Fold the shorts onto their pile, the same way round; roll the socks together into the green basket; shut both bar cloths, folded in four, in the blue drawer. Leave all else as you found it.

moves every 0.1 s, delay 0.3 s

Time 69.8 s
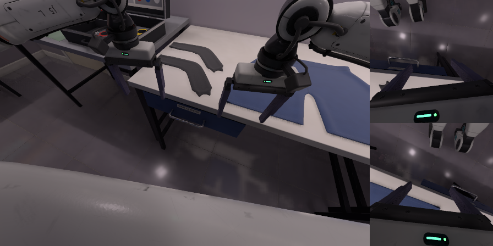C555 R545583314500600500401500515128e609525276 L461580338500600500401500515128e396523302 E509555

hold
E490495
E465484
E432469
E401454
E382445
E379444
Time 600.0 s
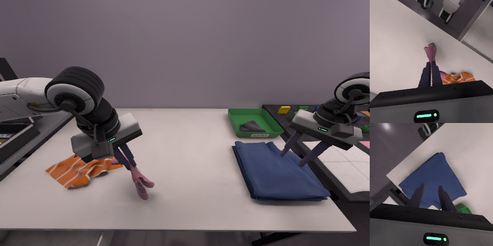C540 R594596315500600500429500571046e632535250 L453589303501599510424507436005e379529274 E500540

L471498488500490499500
L470499488501490499500
L469499487501490499500
L468499487501490500500
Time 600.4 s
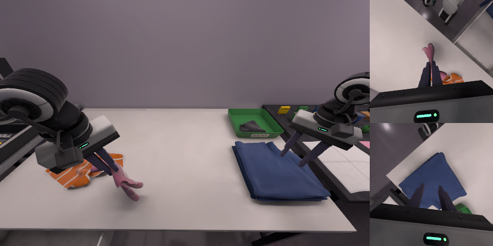C540 R594596315500600500429500571046e632535250 L442588299500599511432509427005e372530264 E500540

L467500486500490500500
L466500486500490499500
L465500487501490499500
L465500487502491499500
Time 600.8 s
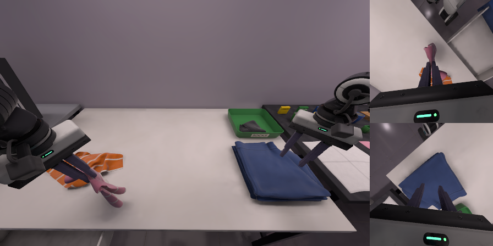C540 R594596315500600500429500571046e633535250 L429587293501599514444511418005e365533247 E500540

L464500487502491499500
L463501487501491499500e503512453
L462501487501491499500e506514457
L462501488502491499500
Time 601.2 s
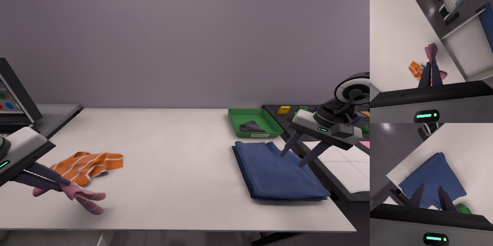C540 R594596315500600500429500571046e633535250 L414587287501599515456514411005e361537225 E500540

L463502488502491499500
L463502487501491499500
L464502488501491499500
L465503488502491499500e512509475
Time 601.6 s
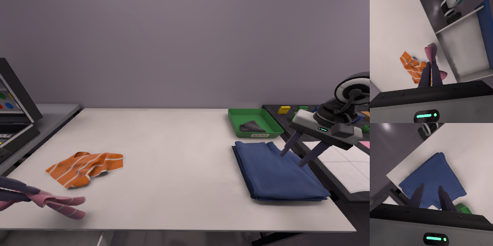C540 R594596315500600500429500571046e633535250 L397588281501598518469518407005e364543205 E500540

L467503488502491499500e511510479
L468503488501492499500
L470502488501492499500
L472502488502492499500
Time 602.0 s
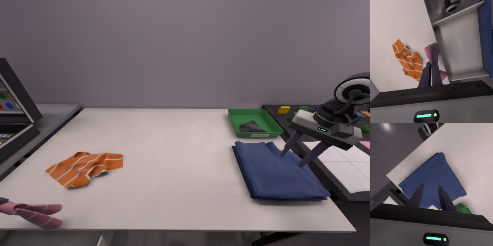C540 R594596315500600500429500571046e632535250 L381589276501598521482520404005e369546191 E500540

L474504487502493499500
L475505487501494499500e508506489
L477506488502496500500e509508489
L479509489503498501500e511507486
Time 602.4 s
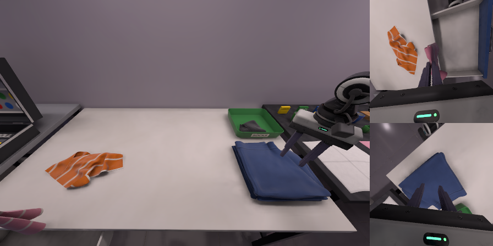C540 R594596315500600500429500571046e632535251 L366590270501597524496524403005e374548182 E500540

L481513488503500501500e511508488
L481516488503500500500
L482518488504500500500
L484519488504499500500
